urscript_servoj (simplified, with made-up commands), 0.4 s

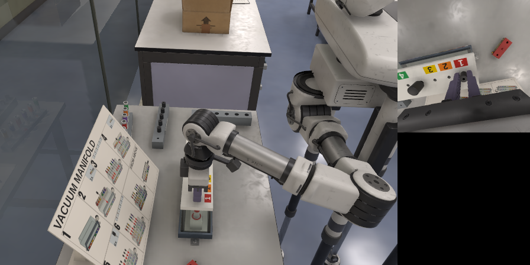R joints -98 97 75 123 76 98 153, 556 227 149, 0 0 -100, 0 100 0, 16. Torso joints 578. Base. Camera 559 793 827, 0 -77 -64, -100 -3 3
servoj([-1.7152, 1.6947, 1.3136, 2.1496, 1.3242, 1.7096, 2.6685])
rq_move(219)
set_torso([0.578])
set_base([0.000, 0.000, 0.0000])

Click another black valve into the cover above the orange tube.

servoj([-1.7114, 1.7107, 1.2868, 2.1366, 1.2965, 1.7257, 2.6694])
rq_move(187)
